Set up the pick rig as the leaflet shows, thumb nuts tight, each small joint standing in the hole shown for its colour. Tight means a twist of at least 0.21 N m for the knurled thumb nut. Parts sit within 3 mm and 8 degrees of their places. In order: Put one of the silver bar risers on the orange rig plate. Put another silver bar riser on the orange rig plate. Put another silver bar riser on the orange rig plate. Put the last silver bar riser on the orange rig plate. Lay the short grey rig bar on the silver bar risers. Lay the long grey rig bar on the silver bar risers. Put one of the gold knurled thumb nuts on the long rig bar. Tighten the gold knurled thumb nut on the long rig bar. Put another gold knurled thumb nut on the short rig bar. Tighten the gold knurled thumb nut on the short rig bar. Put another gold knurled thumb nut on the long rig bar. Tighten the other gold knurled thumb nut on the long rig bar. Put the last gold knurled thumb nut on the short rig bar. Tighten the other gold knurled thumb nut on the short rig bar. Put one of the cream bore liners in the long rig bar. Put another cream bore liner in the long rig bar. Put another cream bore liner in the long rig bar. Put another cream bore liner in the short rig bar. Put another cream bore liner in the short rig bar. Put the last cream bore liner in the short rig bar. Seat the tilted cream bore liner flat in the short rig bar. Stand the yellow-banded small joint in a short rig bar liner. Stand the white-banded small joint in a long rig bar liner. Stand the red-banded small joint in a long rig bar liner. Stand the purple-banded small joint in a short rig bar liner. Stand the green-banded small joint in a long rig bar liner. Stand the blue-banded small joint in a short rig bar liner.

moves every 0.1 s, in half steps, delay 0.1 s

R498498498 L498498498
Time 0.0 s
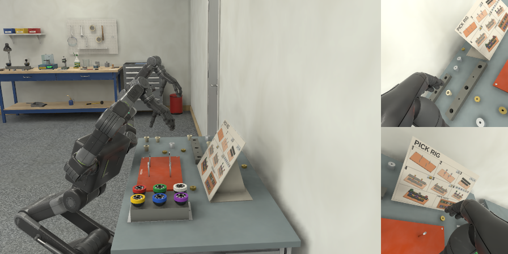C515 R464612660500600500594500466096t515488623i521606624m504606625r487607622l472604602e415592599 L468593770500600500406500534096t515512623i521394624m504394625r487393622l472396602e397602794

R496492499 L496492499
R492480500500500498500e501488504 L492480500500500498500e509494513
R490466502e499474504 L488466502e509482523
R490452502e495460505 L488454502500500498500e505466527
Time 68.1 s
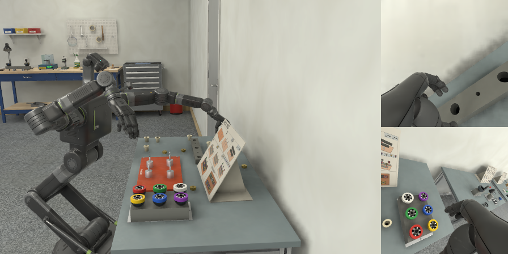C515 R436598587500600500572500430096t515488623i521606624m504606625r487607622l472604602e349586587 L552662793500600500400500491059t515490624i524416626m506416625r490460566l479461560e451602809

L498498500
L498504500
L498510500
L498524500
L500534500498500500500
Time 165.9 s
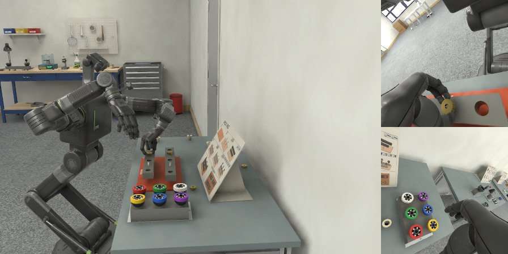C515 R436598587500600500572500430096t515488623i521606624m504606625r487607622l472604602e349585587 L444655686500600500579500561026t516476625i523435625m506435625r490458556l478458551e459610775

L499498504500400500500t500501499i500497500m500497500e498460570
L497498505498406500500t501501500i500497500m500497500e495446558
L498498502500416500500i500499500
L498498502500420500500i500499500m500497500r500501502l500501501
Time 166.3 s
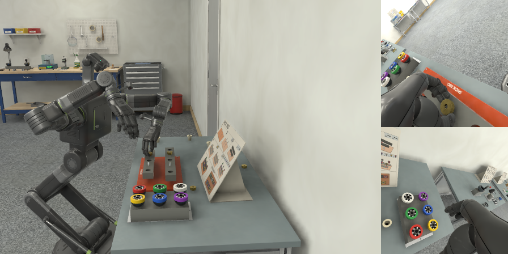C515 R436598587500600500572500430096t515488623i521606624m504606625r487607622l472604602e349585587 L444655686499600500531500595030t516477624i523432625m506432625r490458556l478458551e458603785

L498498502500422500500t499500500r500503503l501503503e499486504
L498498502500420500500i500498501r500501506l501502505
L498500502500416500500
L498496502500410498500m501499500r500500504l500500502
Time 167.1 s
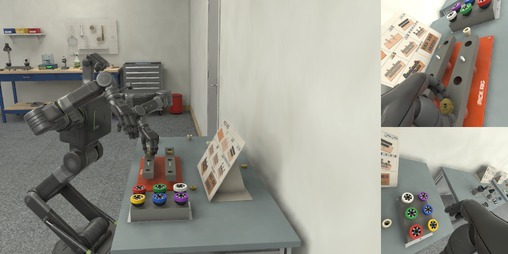C515 R436598587500600500572500430096t515488623i521606624m504606625r487607622l472604602e350586587 L444655686499600499413500549033t515477624i523430626m507429625r490460564l478461559e459600770

L498500502502384500500r500500502e481474383
L496498503504384499500e469438384
L498498502504382499500e465450397
L499496504502382500500
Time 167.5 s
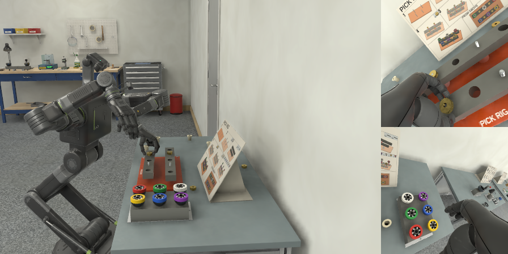C515 R436599587500600500572500430096t515488623i521606624m504606625r487607622l472604602e350585587 L444655686500600499402500479033t515477624i523430626m507429625r490460566l478461559e455594753

L499498504502394500500t500495500i500506500m500504500e475510436
L497498505502416502500e481500457
L498496502502446500500i500506500m500504500e484488469
L496498503500474500500t500501500i500501499m500504500
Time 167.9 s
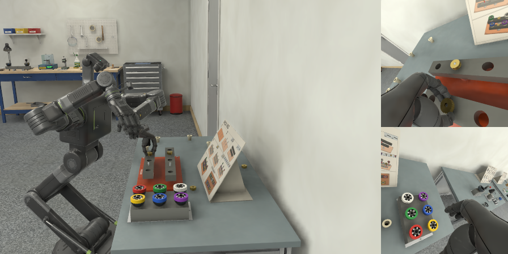C515 R436599587500600500572500430096t515488623i521606624m504606625r487607622l472604602e350585587 L444655686501600500440500420026t515474624i524433626m507432625r490460566l478461559e450593738

Lt501500500i500502499m499500500
Lt501493499i499505499m500502499r500500499
Lt501487497i499509498m500505498r500500497l501500497
L498498502500506500500t501482495i498511497m500508497
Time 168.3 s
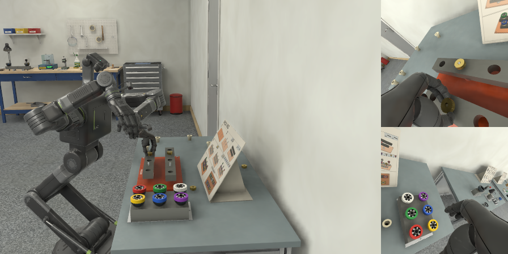C515 R436598587500600500572500430096t515488623i521606624m504606625r487607622l472604602e350585587 L444655686501600500443500418025t515473624i524434626m506433625r490460566l478461559e450592738

L498498502500516500500t501484495r500500497
L498498502500540500500t501484495i498512497r500500497l501500498
L498498502500576500500r500500497l501499498e512492530
L498498502500604500500r500500497l500500498e520494551
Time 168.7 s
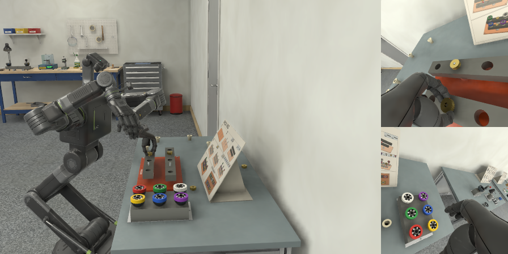C515 R436598587500600500572500430096t515488623i521606624m504606625r487607622l472604602e350585587 L444655686501600500427500431023t516471624i524434626m506434625r490460562l479461556e450592739

L498498502500614500500r500500497l500500498
L498498502500616500500
L498498500500616500500i499511497r500499498l500499498
L498498500500616500500e516486603
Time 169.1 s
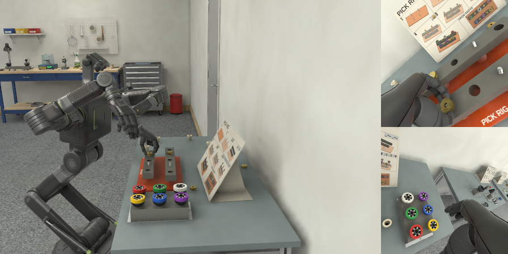C515 R436598587500600500572500430096t515488623i521606624m504606625r487607622l472604602e349585587 L444655686500600500401500516022t514472624i524435626m506434625r491460559l479460553e456589758

L498498502500616500500
L496498503500614500500r499499498l500499499
L496498501498606502500e499504588
L496498501498598502500
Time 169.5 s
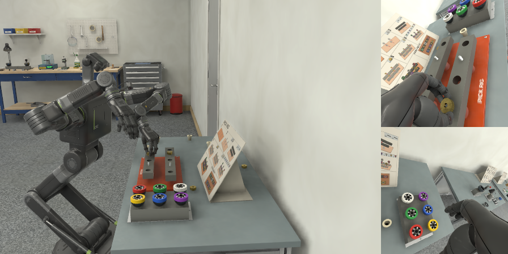C515 R436598587500600500572500430096t515488623i521606624m504606625r487607622l472604602e349585587 L444655686500600501442499582022t514472624i524435626m506434625r490459557l478459552e457588779

L496498501498586502500t504483495r500498499l500499499
L496498501498578500500
L498498500498572500500
L498496500500570500500e505530505
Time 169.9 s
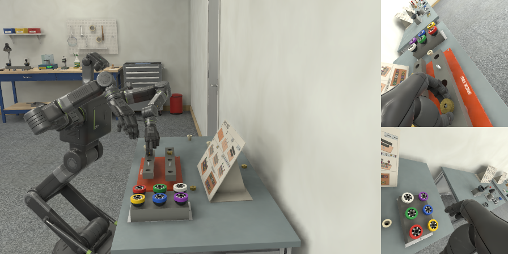C515 R436598587500600500572500430096t515488623i521606624m504606625r487607622l472604602e349585587 L444655686500600500496500600022t514472624i524436626m506434624r490457556l478458551e456588786

L498496500500570500500e510562498
L496498501498572500500e510582490
L496496501498580500500e509598472
L496498501500596500500
